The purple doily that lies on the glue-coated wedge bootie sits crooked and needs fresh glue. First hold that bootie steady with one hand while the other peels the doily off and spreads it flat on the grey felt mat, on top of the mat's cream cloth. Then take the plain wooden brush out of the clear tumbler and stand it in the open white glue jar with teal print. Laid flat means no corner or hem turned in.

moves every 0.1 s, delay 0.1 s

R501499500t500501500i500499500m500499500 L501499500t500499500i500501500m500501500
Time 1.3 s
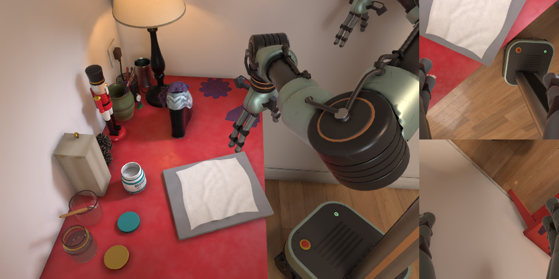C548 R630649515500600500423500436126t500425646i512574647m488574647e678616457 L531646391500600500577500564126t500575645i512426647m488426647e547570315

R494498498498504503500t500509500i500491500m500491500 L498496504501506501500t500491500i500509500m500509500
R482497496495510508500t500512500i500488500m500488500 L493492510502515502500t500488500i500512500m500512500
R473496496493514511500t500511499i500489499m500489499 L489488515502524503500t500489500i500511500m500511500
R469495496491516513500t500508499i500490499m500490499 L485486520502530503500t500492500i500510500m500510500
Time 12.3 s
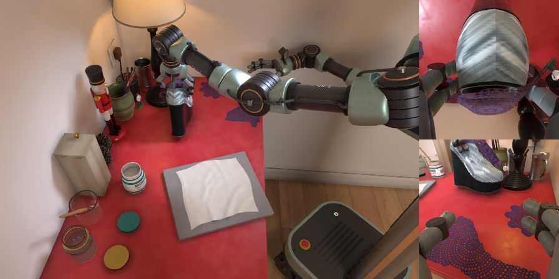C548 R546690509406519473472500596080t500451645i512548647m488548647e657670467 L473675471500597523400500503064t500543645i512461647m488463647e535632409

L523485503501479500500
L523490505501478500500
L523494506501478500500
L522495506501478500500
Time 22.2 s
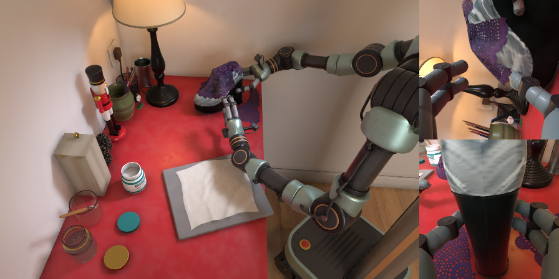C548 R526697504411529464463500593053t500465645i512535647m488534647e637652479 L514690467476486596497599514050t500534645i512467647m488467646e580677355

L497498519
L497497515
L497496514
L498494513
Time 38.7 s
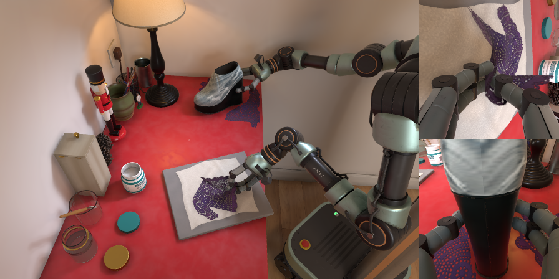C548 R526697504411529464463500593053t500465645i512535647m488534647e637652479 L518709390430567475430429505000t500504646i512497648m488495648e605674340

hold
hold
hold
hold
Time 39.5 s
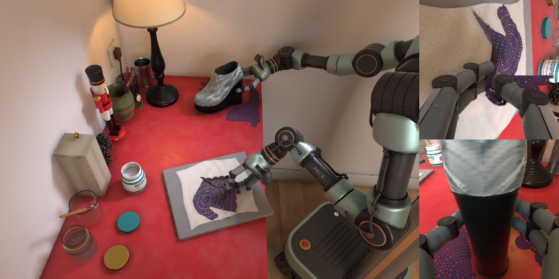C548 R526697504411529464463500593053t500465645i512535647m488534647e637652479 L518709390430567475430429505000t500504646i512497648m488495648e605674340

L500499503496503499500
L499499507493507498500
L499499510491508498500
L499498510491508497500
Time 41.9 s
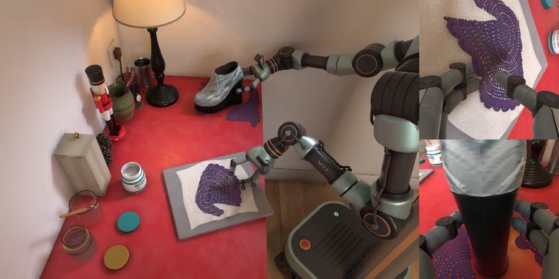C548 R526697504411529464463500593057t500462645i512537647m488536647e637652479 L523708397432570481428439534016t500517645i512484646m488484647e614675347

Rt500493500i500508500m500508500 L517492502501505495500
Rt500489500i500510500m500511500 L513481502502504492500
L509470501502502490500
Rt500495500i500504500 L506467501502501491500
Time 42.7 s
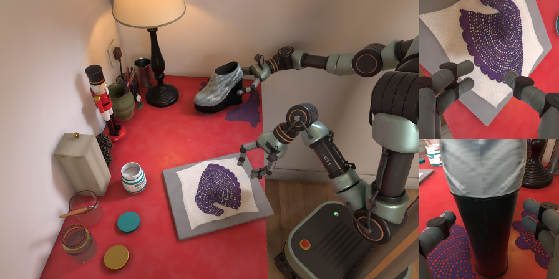C548 R526697504411529464463500593080t500451645i512548647m488548647e637652479 L531694398445583489421452537035t500527645i512474646m488474647e605676345

hold
L501500500
hold
R506497502 L497501497502496501500
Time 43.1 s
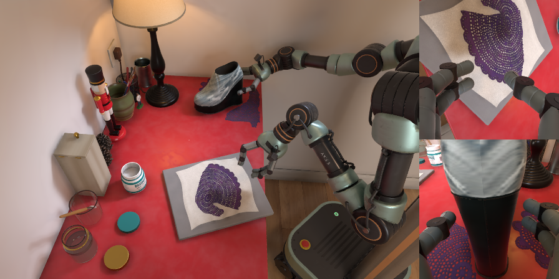C548 R526697504411529464463500593080t500451645i512548647m488548647e637652479 L531694398445583489420452537035t500527645i512474646m488474647e605676345

R515494506 L491503491505490503500
R523492508 L486505486506485505500
R526490508500501501500 L484506484507482505500
R527489507499502502500 L483506484508481506500
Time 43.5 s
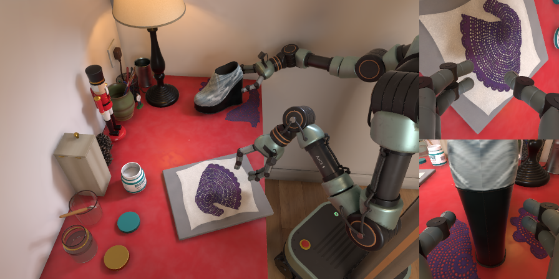C548 R532695507411529465463500593080t500451645i512548647m488548647e644660476 L526696394443581485418446520035t500527645i512474646m488474647e595673336

R526488505498504504500 L482506484508481506500
R524488503498505506500 L482506484508481505500
R524487502498507507500 L482506483508481506500
R518489501498506506500 L483506484508482506500
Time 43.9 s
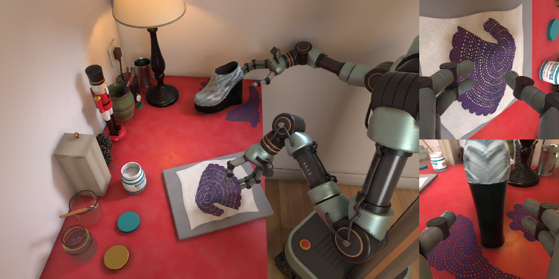C548 R543690509407523470469500595080t500451645i512548647m488548647e654668469 L518699387442578478421439491035t500527645i512474646m488474647e582667327

L485507485508483505500
R502498500 L489509488506486504500
L495512493503492502500
L500513497502496501500
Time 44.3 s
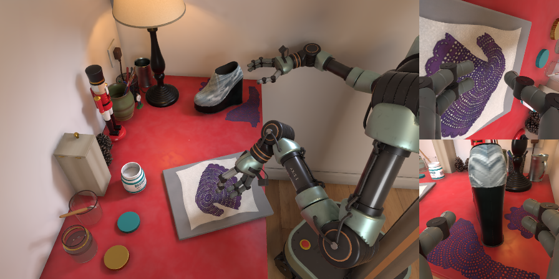C548 R546688509406519473473500596080t500451645i512548647m488548647e656670467 L512703381442577473430436468035t500527645i512474646m488474647e577663324

L504512498
L506509499
L507504499
L507501499
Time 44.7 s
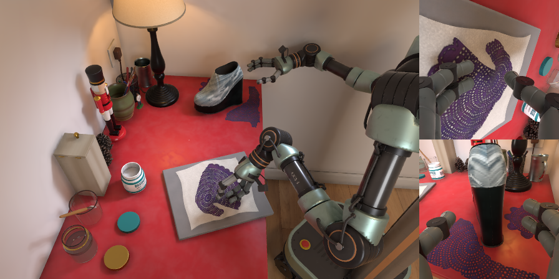C548 R546688509406519473473500596080t500451645i512548647m488548647e656670467 L513708381442577472431436466035t500527645i512474646m488474647e581665325

L507499499
L507491500
L506479504
L504471507
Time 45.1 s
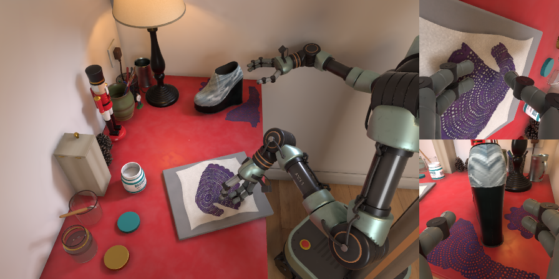C548 R546688509406519473473500596080t500451645i512548647m488548647e656670467 L516706381442577472431436466035t500527645i512474646m488474647e582665325

L502471507
L502477505
L502489502
hold
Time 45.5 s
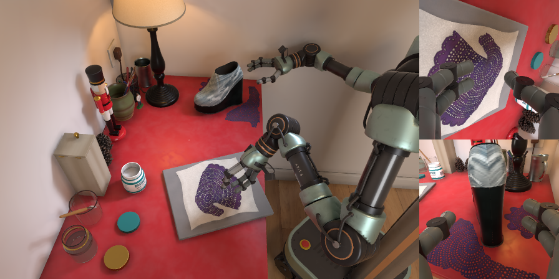C548 R546688509406519473473501596080t500451645i512548647m488548647e656670467 L517695384442577473431436466035t500527645i512474646m488474647e578666327

hold
L489505499
L477510498
L470513497
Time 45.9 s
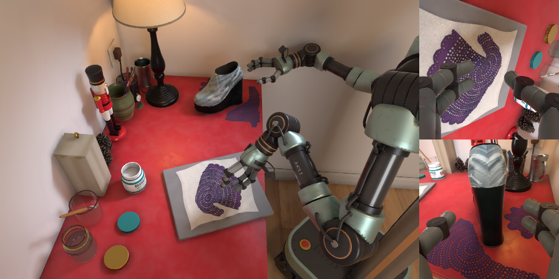C548 R546688509406519473473500596080t500451645i512548647m488548647e656670467 L513697383442577472431436466035t500527645i512474646m488474647e573663326

L472514497
L481514497
L491513499
L498513500
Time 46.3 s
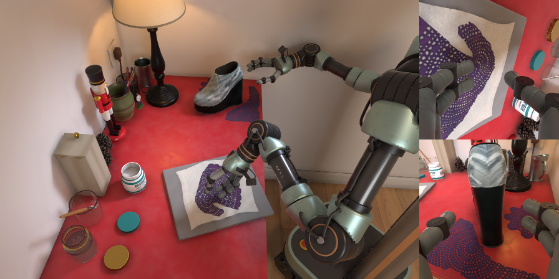C548 R546688509406519473473500596080t500451645i512548647m488548647e656670467 L503703382443577472431436466035t500527645i512474646m488474647e569661326

L501513500
L506508498
L511502497
L514499496
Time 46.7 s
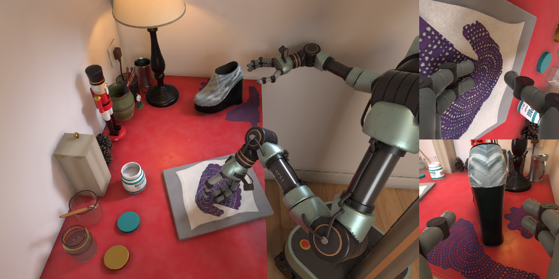C548 R546688509406519473473501596080t500451645i512548647m488548647e656670467 L504708382442577472431436466035t500527645i512474646m488474647e573663326

L514498496
L513498497
L513499497
L513499497
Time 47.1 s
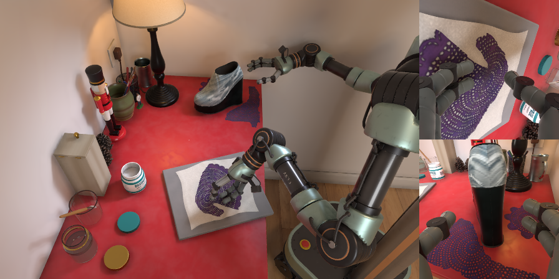C548 R546688509406519473473500596080t500451645i512548647m488548647e656670467 L509708380442577472431436466035t500527645i512474646m488474647e577663324

L513497497
L510491501
L506482507
L504476510
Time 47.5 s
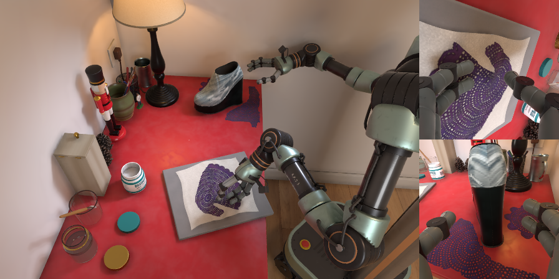C548 R546688509406519473473500596080t500451645i512548647m488548647e656670467 L514706380442577472431436466035t500527645i512474646m488474647e579664324

L504473512
L504476510
L504481507
L503489504
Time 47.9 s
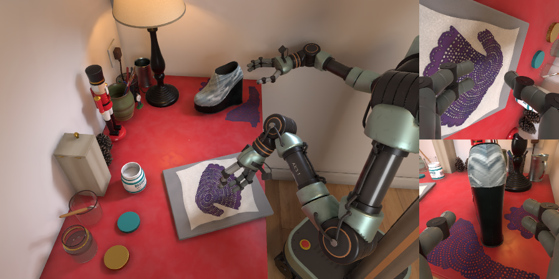C548 R546688509406519473473500596080t500451645i512548647m488548647e656670467 L515696385442577472431436466035t500527645i512474646m488474647e578667329

L501496501
hold
hold
L498501512504494501500t500505500i500495500m500495500
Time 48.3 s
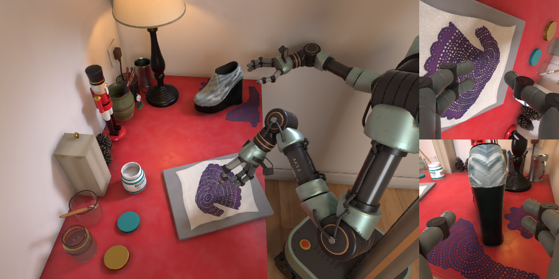C548 R546688509406519473473500596080t500451645i512548647m488548647e656670467 L515694386442577472431436466035t500527645i512474646m488474647e578667330

L496503526509488501500t500513500i500487500m500487500
L494504539513483501500t500520500i500480500m500480500
L492502545514481501500t500521500i500478500m500478500
L490497550515480501500i500485500
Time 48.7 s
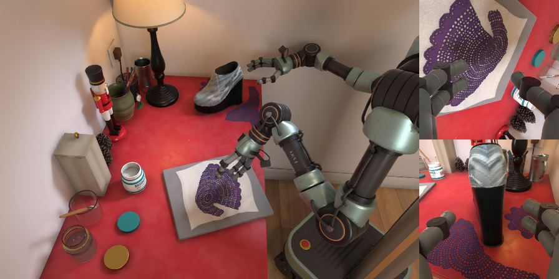C548 R546688509406519473473501596080t500451645i512548647m488548647e656670467 L513696398447580473440442445066t500542645i512459647m488460647e582677354

L488492553516480502500
L486486555516480503500t500503500
L485481554515480503500
L484478552515480503500
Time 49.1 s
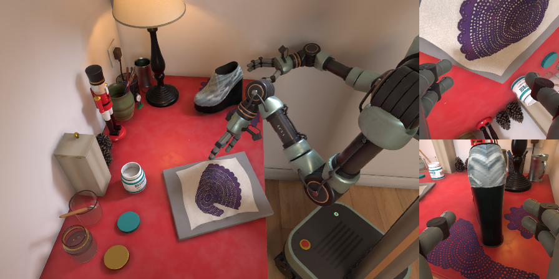C548 R546688509406519473473500596080t500451645i512548647m488548647e656670467 L507692421452584476463456419087t500553645i512449647m488448647e578677382

L483475551515479503500
L483472549515478503500
L484471547515479502500
L486470548515479502500
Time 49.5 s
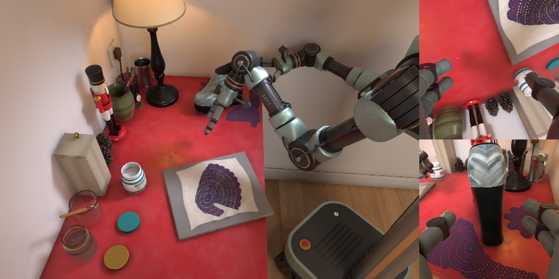C548 R546688509406519473473501596080t500451645i512548647m488548647e656670467 L499682443456587479493474404088t500553645i512449647m488448647e569667403

L490470549514479501500
L497470551513480499500
L504471554513482497500
L513475554511485496500
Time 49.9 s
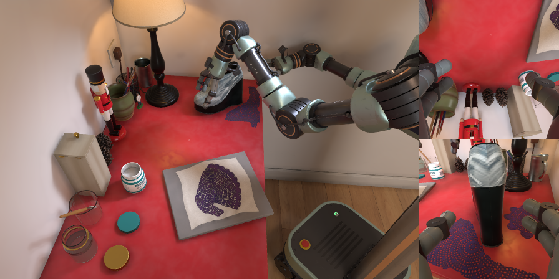C548 R546688509406519473473500596080t500451645i512548647m488548647e656670467 L496670465462591484523492403088t500553645i512449647m488448647e562650421

L522480551509489495500
L532484549507493494500
L537487544505496494500
L538489539503499494500
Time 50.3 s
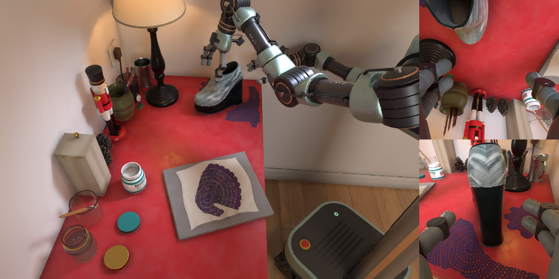C548 R546688509406519473473501596080t500451645i512548647m488548647e656670467 L506662487471595489537501407088t500553645i512449647m488448647e565636433

R501499499 L535492533502500495500
L528494524502501496500
L520495516501501497500
L511497508501500498500
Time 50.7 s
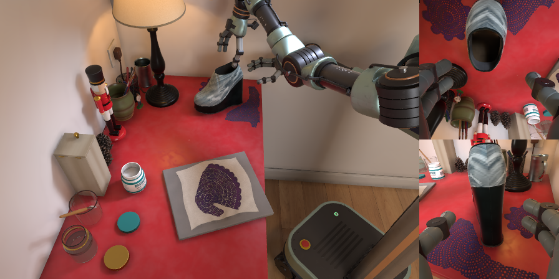C548 R546688509406519473473501596080t500451645i512548647m488548647e656670467 L520659500478597491537500407088t500553645i512449647m488448647e568627439

hold
hold
hold
hold
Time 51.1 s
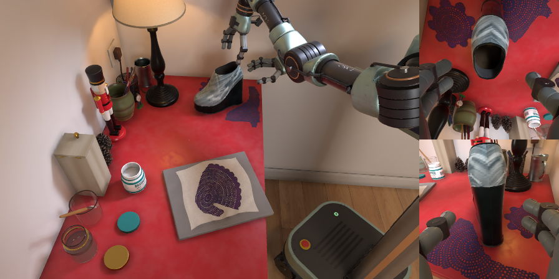C548 R546688509406519473473501596080t500451645i512548647m488548647e656670467 L521659502479597492538500407088t500553645i512449647m488448647e569627439

hold
L500499498
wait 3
L498510498
L496521497
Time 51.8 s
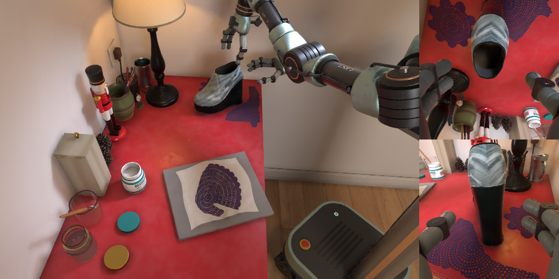C548 R546688509406519473473500596080t500451645i512548647m488548647e656670467 L521660502479597492538501407088t500553645i512449647m488448647e568627439

L495528496
L494527496
L495528496
L495528496
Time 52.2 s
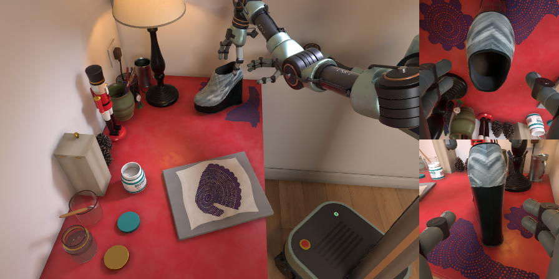C548 R546688509406519473473501596080t500451645i512548647m488548647e656670467 L518673500479597492538500407088t500553645i512449647m488448647e568632436

L495524497
L496520497
L498510498
hold
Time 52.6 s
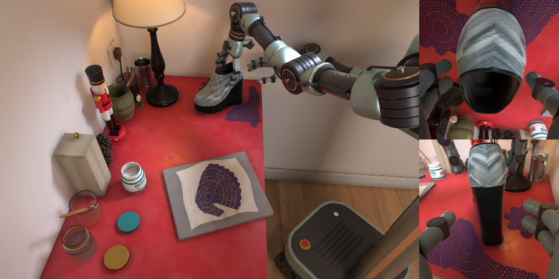C548 R546688509406519473473501596080t500451645i512548647m488548647e656670467 L516682500479597492538500407088t500553645i512449647m488448647e567634435

hold
Lt500494500i500504500m500504500
Lt500486500i500511500m500512500
Li500512500
Li500512500m500512500
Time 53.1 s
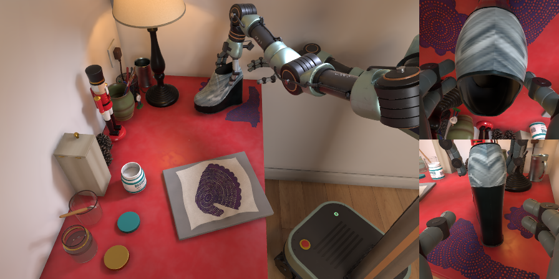C548 R546688509406519473473501596080t500451645i512548647m488548647e656670467 L516681500479597492538500407068t500542646i512457647m488457647e567634435

Lt500502500i500512500m500512500
Li500504500m500503500
Lt500488499i500510499m500509499
Lt500474495i500516497m500514497
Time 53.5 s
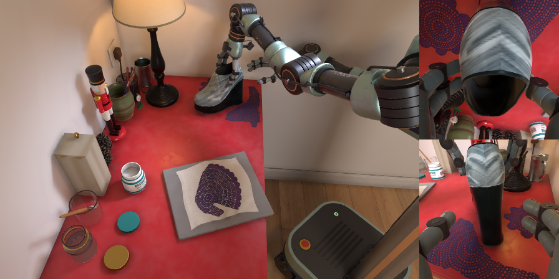C548 R546688509406519473473501596080t500451645i512548647m488548647e656670467 L516681500479597492538501407064t500544646i512462647m488463647e567634435

Lt500472494i500519496m500517496
Lt500469492i500526494m500524495
Li500527494m500525494
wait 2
L501488498500501500500
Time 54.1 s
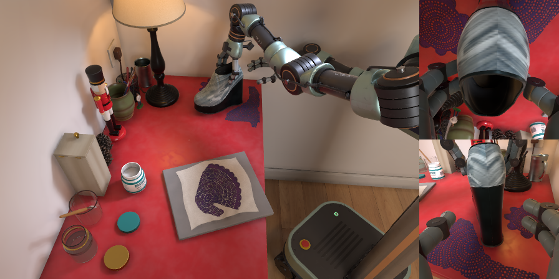C548 R546688509406519473473501596080t500451645i512548647m488548647e656670467 L516681500479597492538500407062t500541645i512462647m488462647e567634435

L500477496500503500500
L496474492500509501500
L493480486500516501500
L491485482500520501500
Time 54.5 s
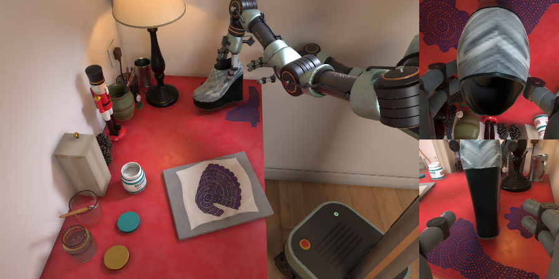C548 R546688509406519473473501596080t500451645i512548647m488548647e656670467 L514674497478597495525500403062t500541645i512462647m488463647e567637433

L489489481500522501500
L488493481500523501500
L488495483500522501500
L487496484499522501500
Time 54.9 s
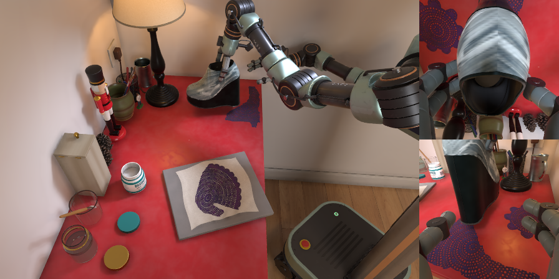C548 R546688509406519473473501596080t500451645i512548647m488548647e656670467 L509671490476597503492501400061t500541645i512462647m488463647e566645428

L487497484499522501500
L487498485500522501500
L486498485500522501500
L485498487500522501500
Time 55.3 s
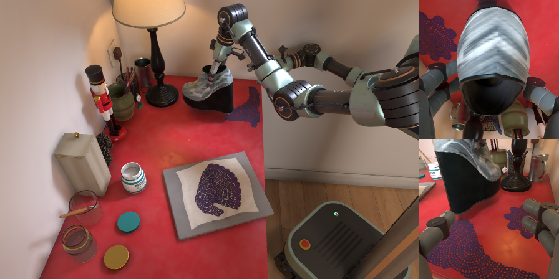C548 R546688509406519473473501596080t500451645i512548647m488548647e656670467 L503671484477597510460500408061t500541645i512462647m488463647e561649421

L485498487500523501500
L485497488501522501500
L484497488501522501500
L483497489500522501500
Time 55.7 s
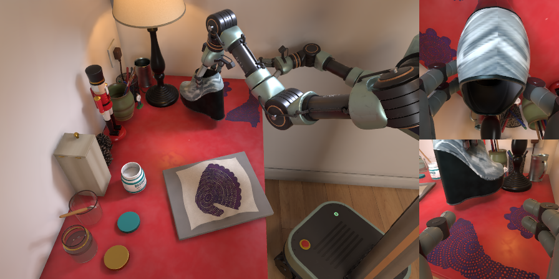C548 R546688509406519473473501596080t500451645i512548647m488548647e656670467 L496671479481597518432500426062t500541645i512462647m488463647e554650415

L482497490500522501500
L482497491501522500500
L482498491501522500500
L481498492501522501500
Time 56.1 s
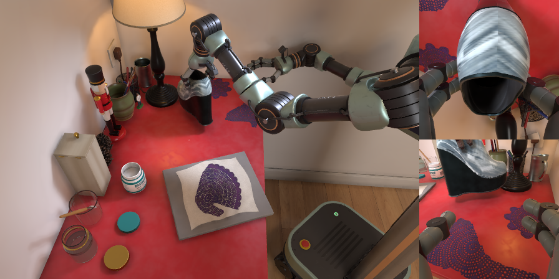C548 R546688509406519473473501596080t500451645i512548647m488548647e656670467 L488671475488597523412500453061t500541645i512462647m488463647e546647409

L480498493501522501500
L479500493501522501500
L479502494501522501500
L480505495501522501500
